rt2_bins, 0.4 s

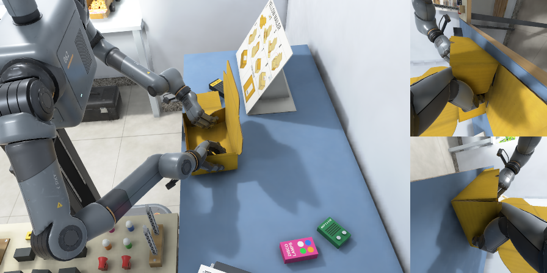R 472 -66 37, 72 5 -69, -6 100 2, 16, tips 14 30 123, 25 64 124, 6 62 123, -14 62 121. L 458 143 23, 75 1 -66, -2 100 -1, 0, tips 17 -40 122, 24 -54 124, 6 -51 124, -13 -49 120. Base. Camera 458 -790 932, -2 69 -72, 100 -5 -8

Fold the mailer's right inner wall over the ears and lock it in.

0 130 130 117 129 123 131 246 127 119 132 129 133 129 128 130 128 128 128 128 128 128 128 128 128 128 255 128 128 128 128 128 128 128 128 128 128 128 128 128 128 128
